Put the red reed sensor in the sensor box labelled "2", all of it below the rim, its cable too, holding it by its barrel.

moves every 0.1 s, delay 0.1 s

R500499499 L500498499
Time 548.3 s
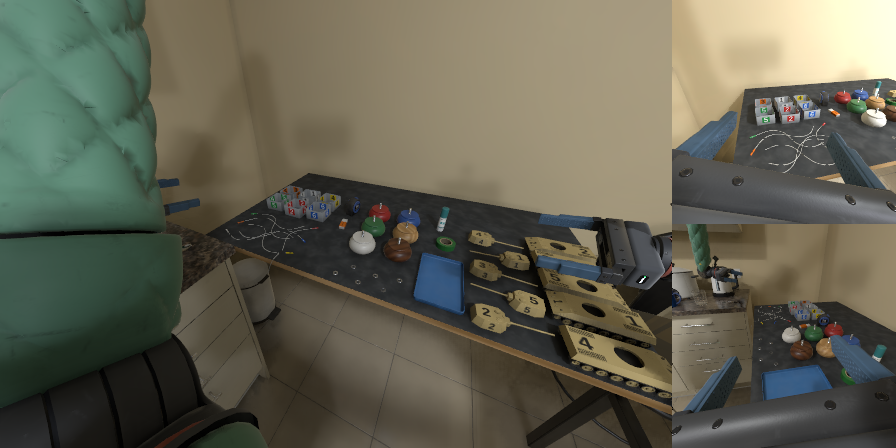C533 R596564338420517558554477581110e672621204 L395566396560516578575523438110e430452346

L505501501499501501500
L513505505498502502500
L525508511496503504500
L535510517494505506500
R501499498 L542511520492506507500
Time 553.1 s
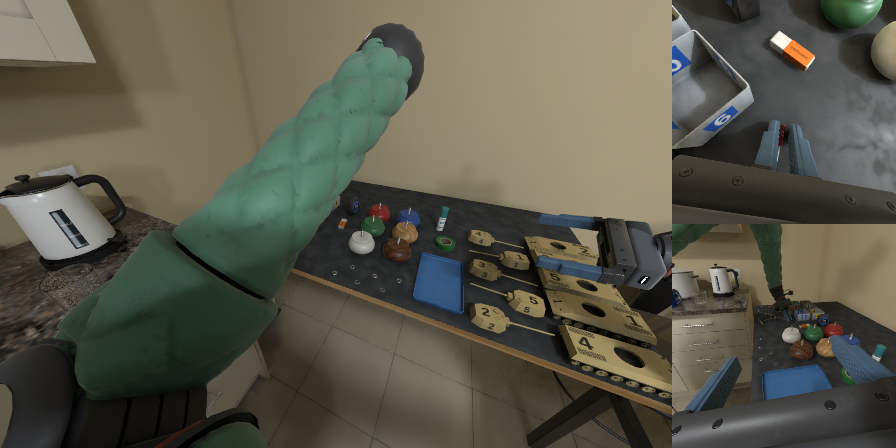C533 R595564337420517558554477581110e671621204 L479622434556583510517500401013e518496361

hold
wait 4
L499499500
hold
L500499499
hold
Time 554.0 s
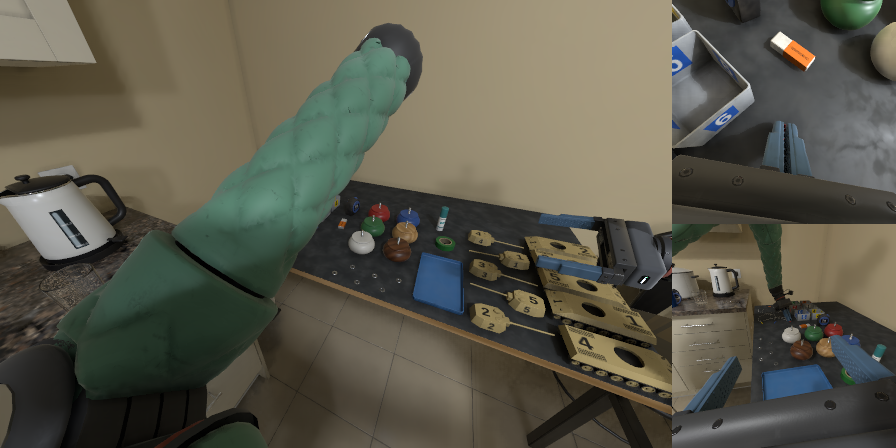C533 R595564337420517558554477581110e671621204 L479622434556582510517500401004e518495362

hold
L499499500
hold
Le499503503
Le490495504
Le479486505
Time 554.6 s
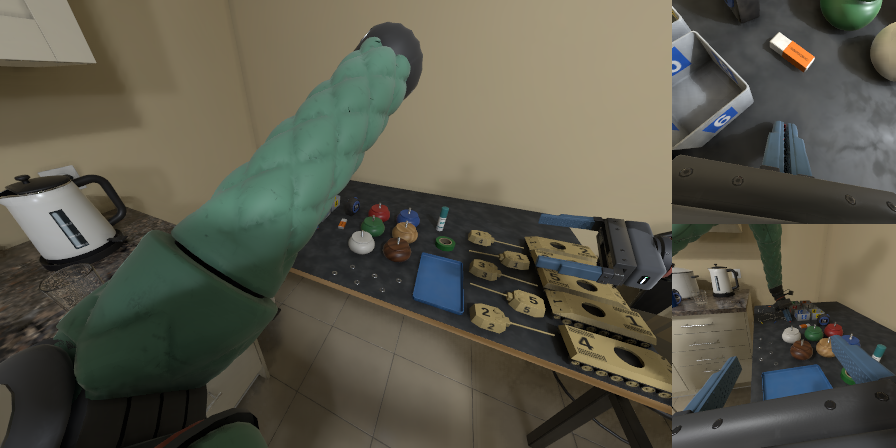C533 R595564337420517558554477581110e671621204 L479622434556582510517500401004e516494362

Le473482505
Le471482505
Le470483505
Le471485505
L499492500
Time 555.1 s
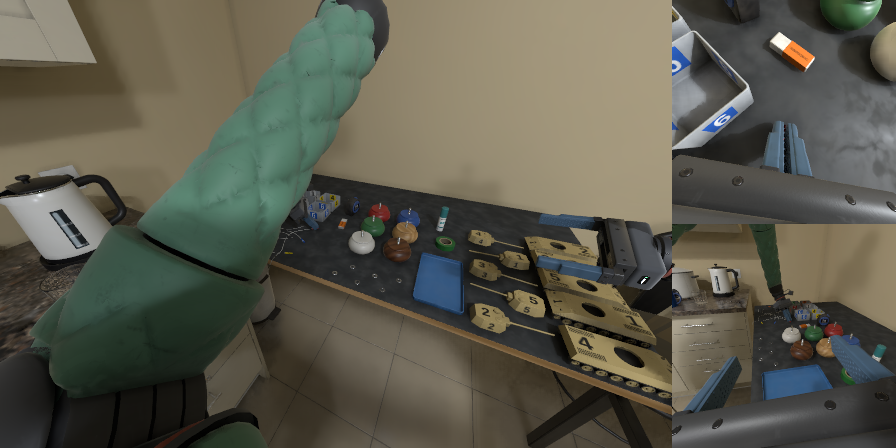C533 R595564337420517558554477581110e671621204 L479622434556582510517500401004e500482363

L499483500e506497495
L499472499500498500500e512493488
L500463499500496500500e510486483
L499454500500492500500e509480477
L498449501500489500500e511477473
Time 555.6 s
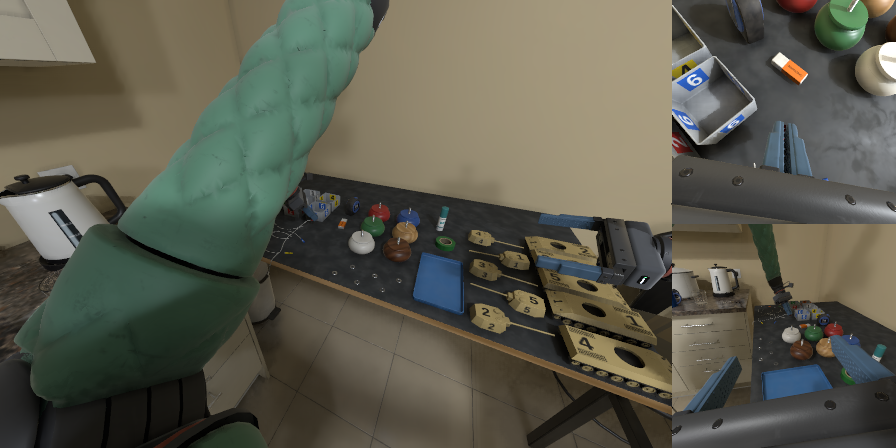C533 R595564337420517558554477581110e671621204 L479606434555582513523500403004e502472354

L498447502500487500500e512478470
L498447502500485500500e514481469
L498448503500484500500e516483468
L497447504500482500500e517485468
L496448504500482500500e519488469
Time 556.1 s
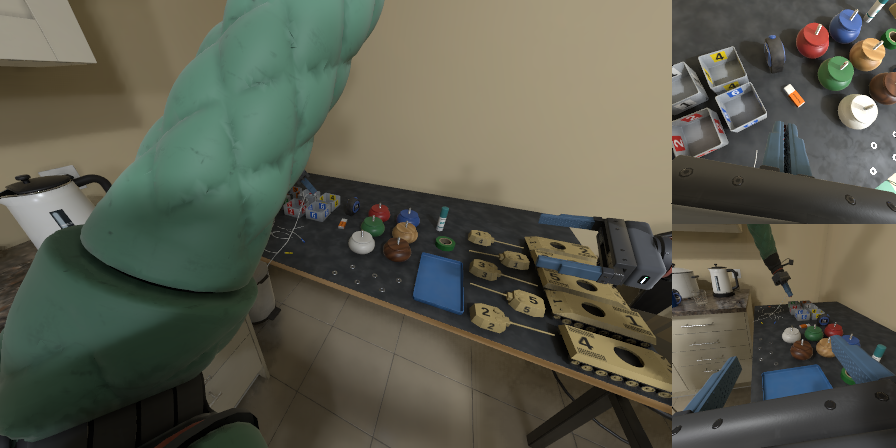C533 R595564337420517558554477581110e671621204 L478579435549582528550500413004e508459335

L496449505500482500500e520492471
L495452506500482500500e520496474
L494452508500481500500e513493474
L493452510501482500500e495483475
L491452512501482500500e487480477
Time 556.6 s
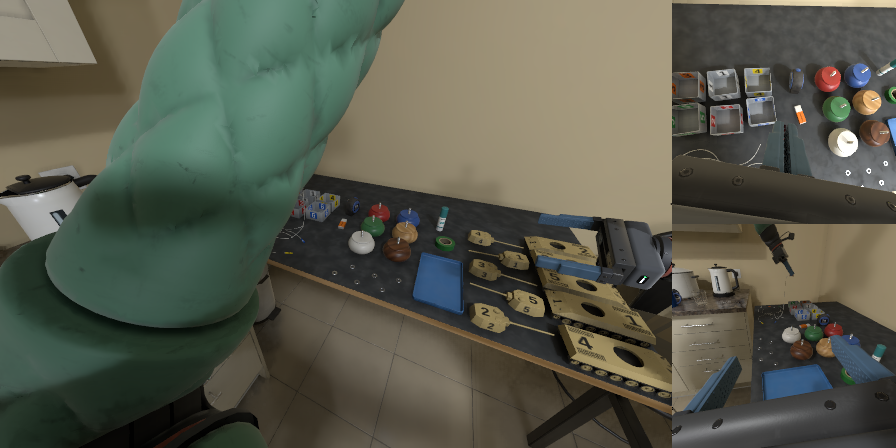C533 R595564338420517558554477581110e670621204 L476553439537582543575500434004e513452318

L488452517500482500500e488486484
L485455522500482500500e496495494
L482462530501483500500
L480471535501484500500
L479483538500486500500
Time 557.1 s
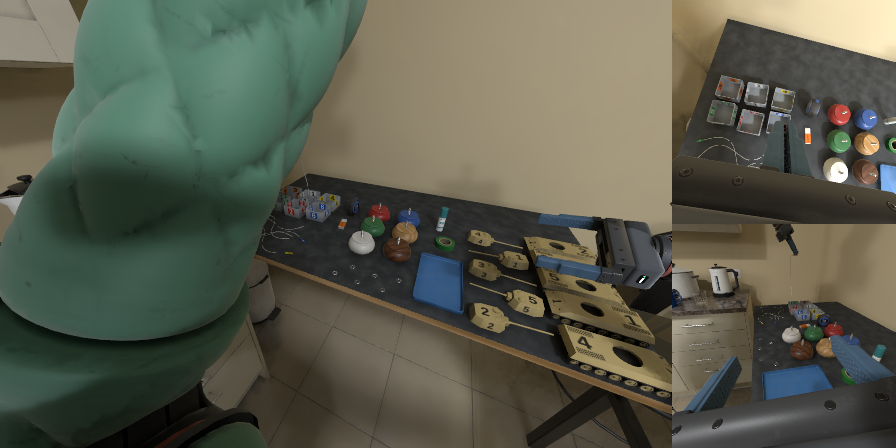C533 R595564338420517558554477581110e671621205 L468531455520582553593500464004e511449316

L478493535500489500500
L479499530501492500500e499517532
L483501525501494500500e497514527
L486503521501495500500e497514525
L488504518501497500500
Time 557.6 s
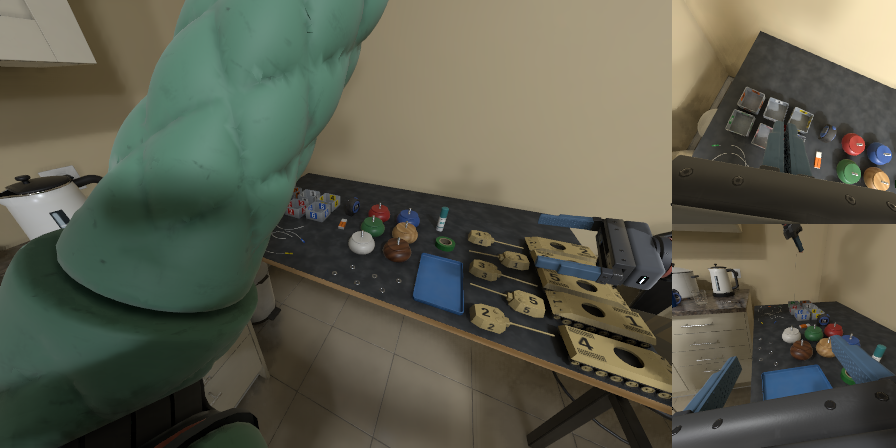C533 R595564337420517558554477581110e671621204 L460531468514582555597500475004e510456329

L490504515
L491504513
L494502508
hold
L498499499
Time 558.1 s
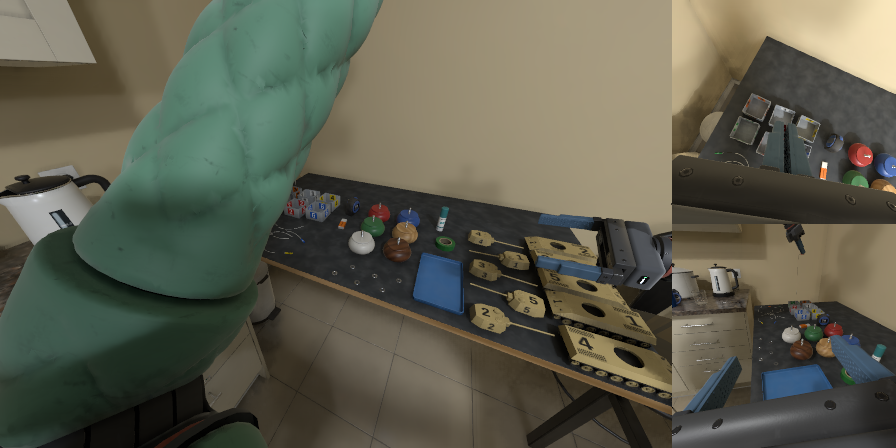C533 R595564337420517558554477581110e671621204 L457533474513582556597500476004e507458334

hold
hold
hold
L498500500
L498500500
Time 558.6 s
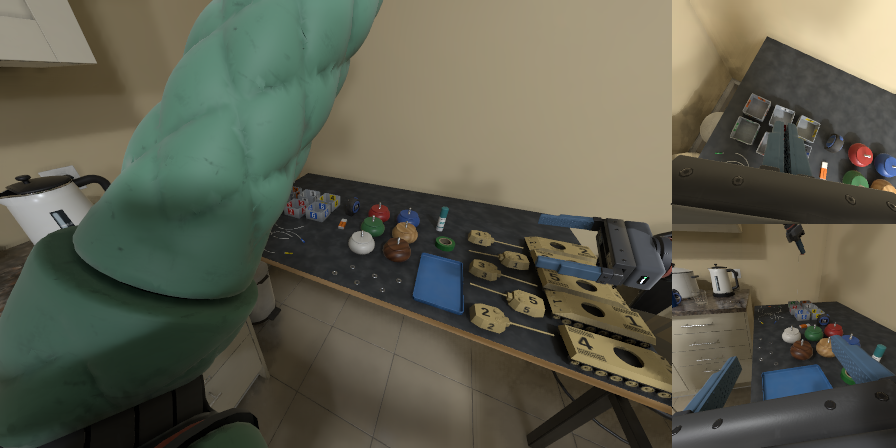C533 R595564337420517558554477581110e671621204 L457533474513582556597500476004e507458334

hold
hold
hold
hold
hold
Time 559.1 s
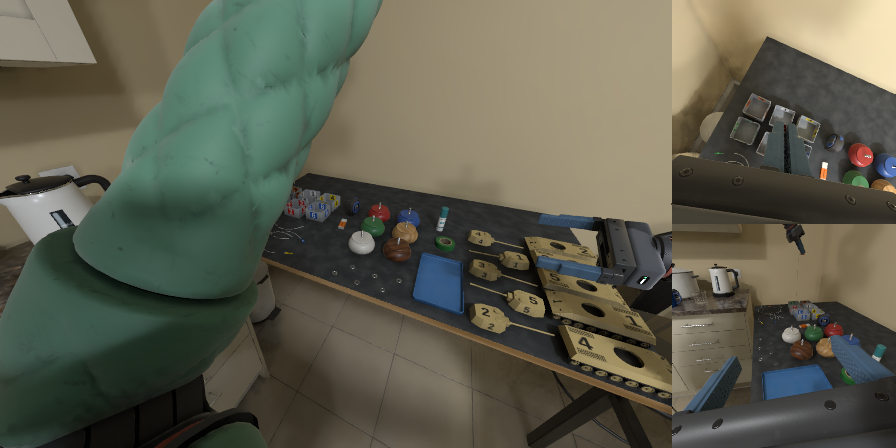C533 R595564337420517558554477581110e671621204 L457533474513582556597500476004e507458334

hold
hold
hold
hold
hold
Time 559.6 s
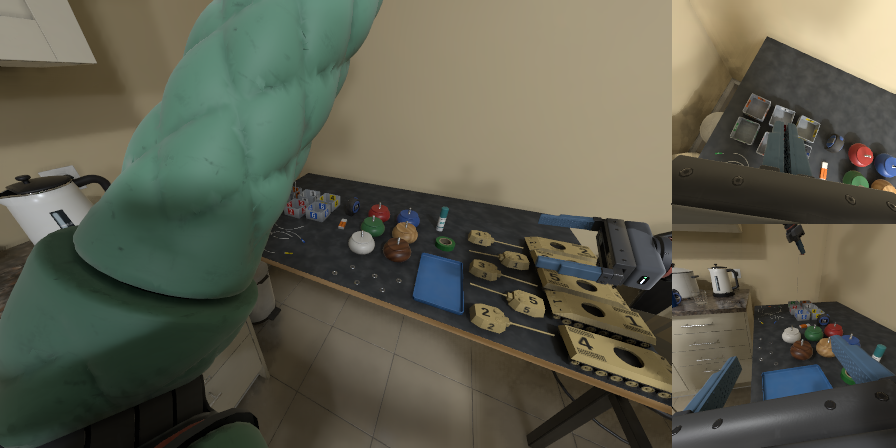C533 R595564337420517558554477581110e671621204 L457533474513582556597500476004e507458334

L498509499
L497520498e501508510
L497532499e500510513
L497538499e500512516
L499545499e501515518
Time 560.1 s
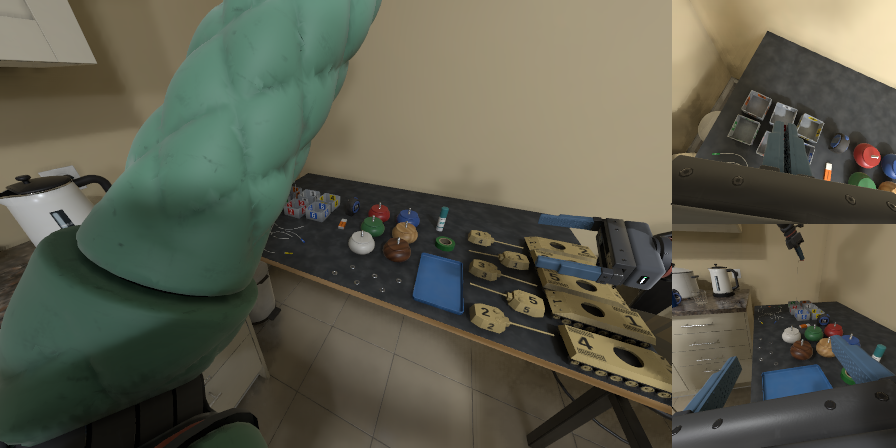C533 R595564337420517558554477581110e671621204 L456545473513582556597500476004e506460338

L499547499e500516519
L499548499e499517521
L498547499e498518522
L498547499e498519523
L499547499e508528524
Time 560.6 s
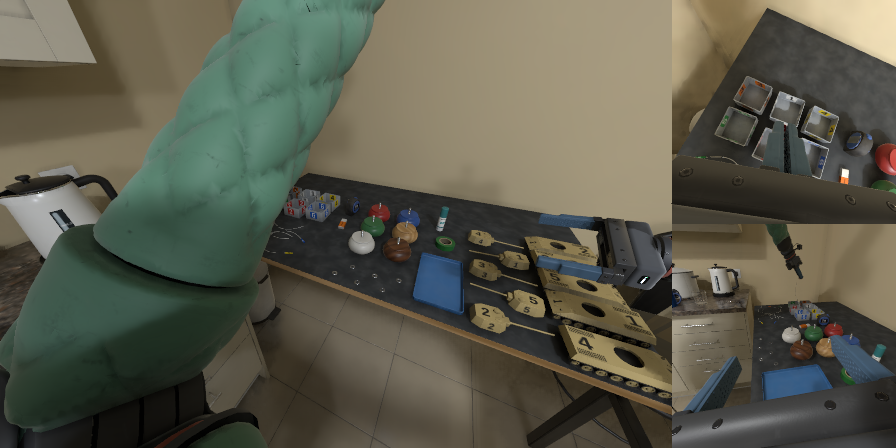C533 R595564337420517558554477581110e671621204 L456570473513582556597500476004e504466345

L498548499e516536526
L499547499e515537525
L498547498e520542525
L498545496e518540522
L498542493
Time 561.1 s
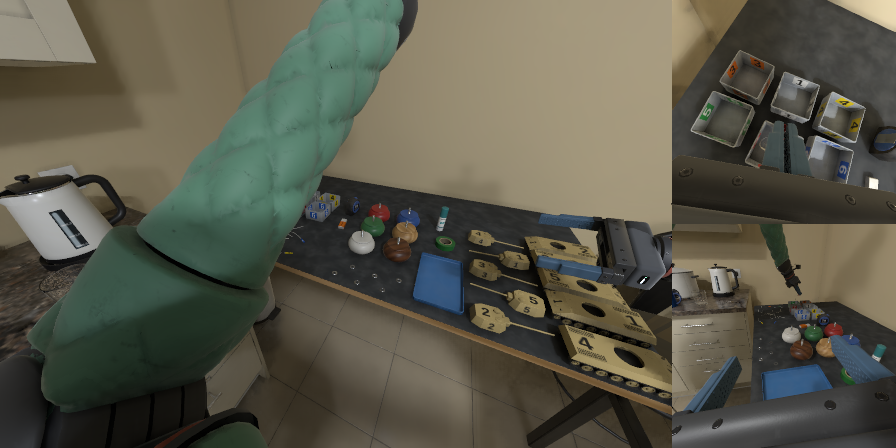C533 R595564337420517558554477581110e671621203 L456597472513582556597500476004e512483356

L496536491
L496531492
L497529494e511530513
L499525497e517536512
L500522499e515532510
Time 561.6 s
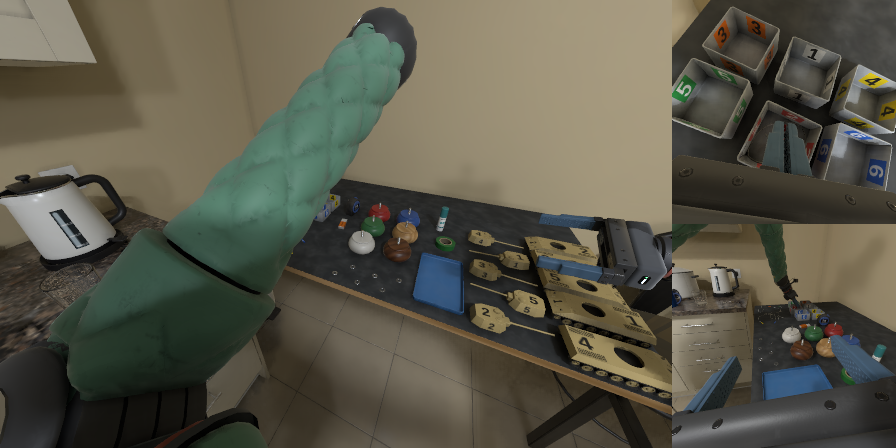C533 R595564337420517558554477581110e671621204 L456613469513582556597500476004e516494362

L499518500
L498514500
L498507499
hold
L499499499
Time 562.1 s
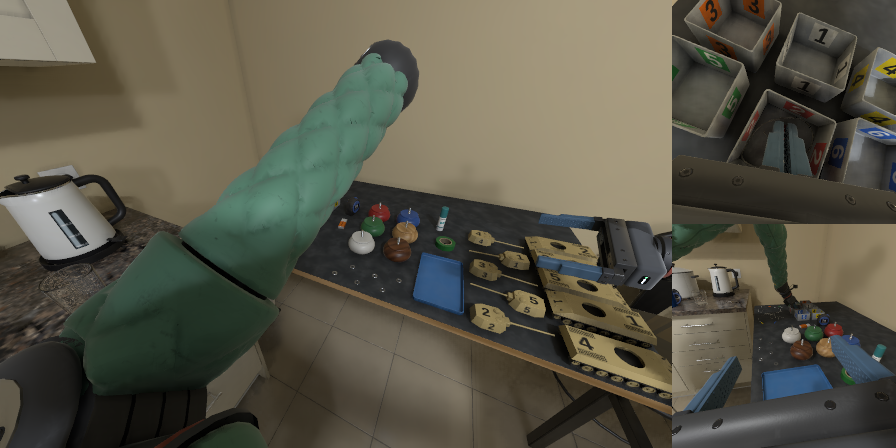C533 R595564337420517558554477581110e671621203 L455620469513582556597500476004e518500364

hold
hold
hold
L499499500500500500510
hold
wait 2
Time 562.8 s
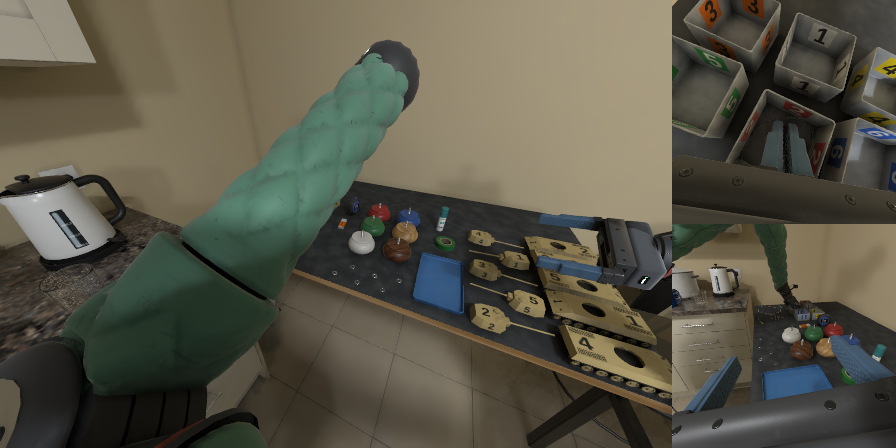C533 R595564337420517558554477581110e671621204 L456620469513582556597501476014e518500364

hold
hold
L498495498
L498486496
L497475494
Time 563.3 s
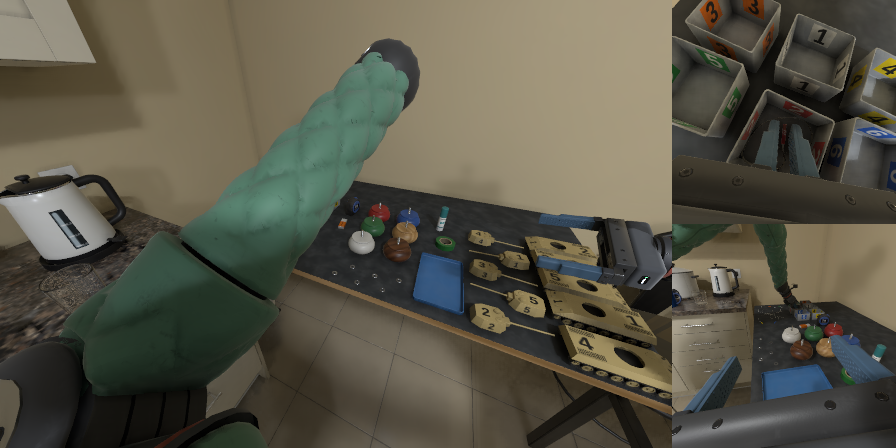C533 R595564337420517558554477581110e671621203 L455617469513582556597501476014e518498363

L497467491
L496460487500499499540
L495457482500500499540e501475481
L493457479499500500540e501474480
L493459479499500500540e503477480
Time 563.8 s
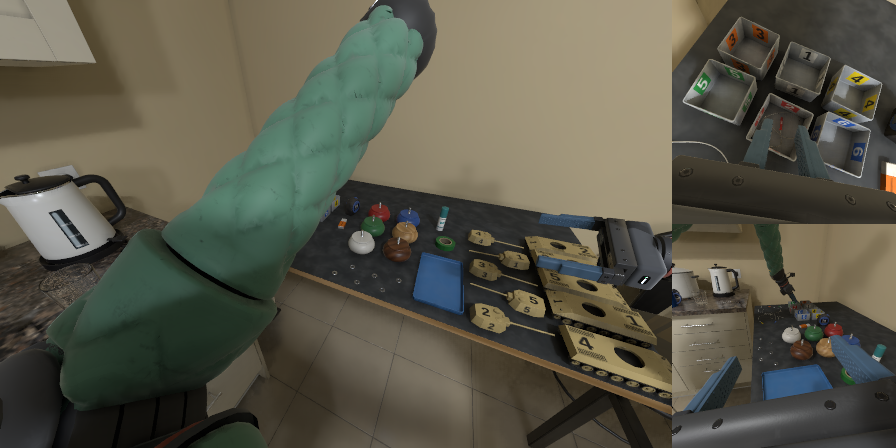C533 R595564337420517558554477581110e671621204 L454597461513582556597500477050e519484353

L494467482500500500540e504484483
L495477486500500500540e503491488
L497486492500500500524
L498494496
L498498499
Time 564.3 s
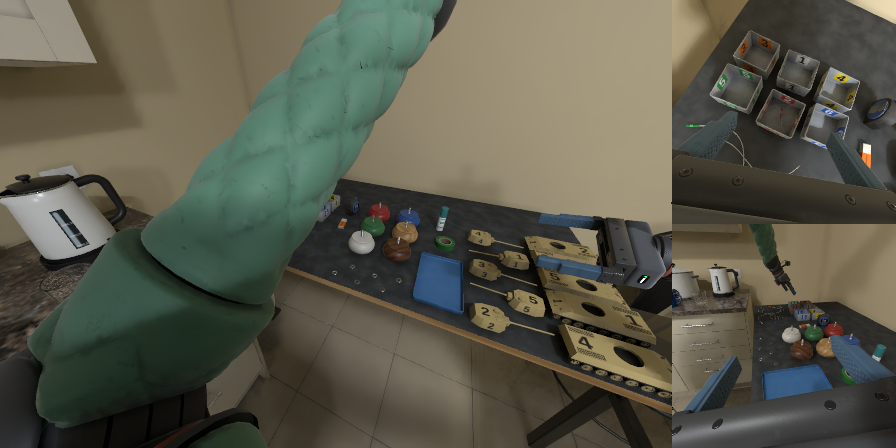C533 R595564337420517558554477581110e671621204 L452586455513582556597500477110e520477346

hold
hold
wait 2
L499498499
hold
hold
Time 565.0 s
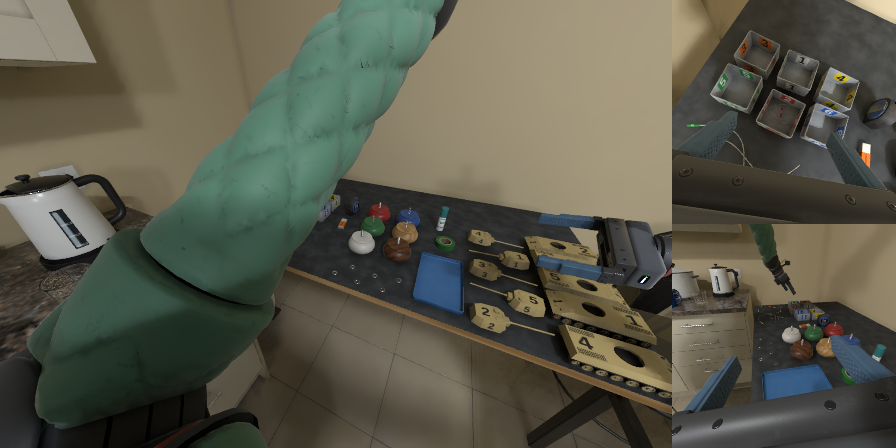C533 R595564337420517558554477581110e671621204 L452585455513582556597500477110e520477345

hold
hold
hold
hold
hold
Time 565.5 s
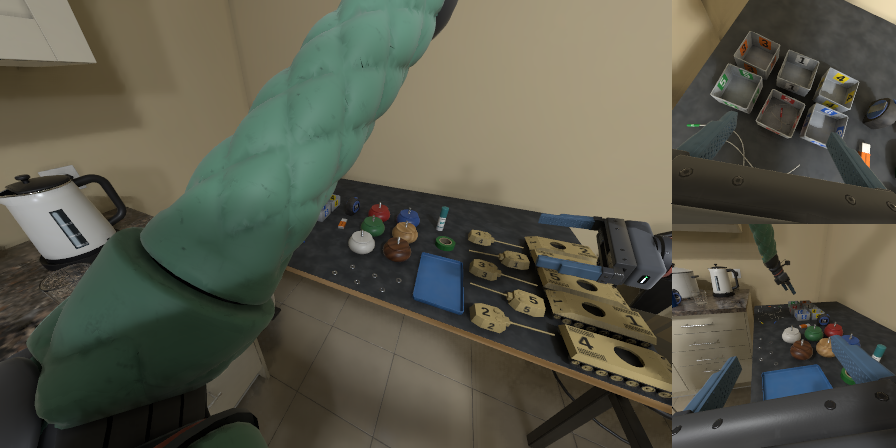C533 R595564337420517558554477581110e671621204 L452585455513582556597500477110e520477345

hold
hold
hold
hold
hold
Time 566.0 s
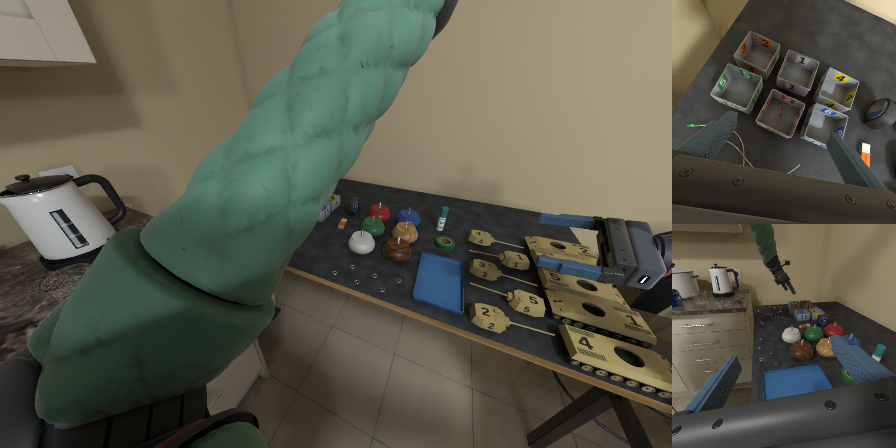C533 R595564337420517558554477581110e671621204 L452585455513582556597500477110e520477345

done
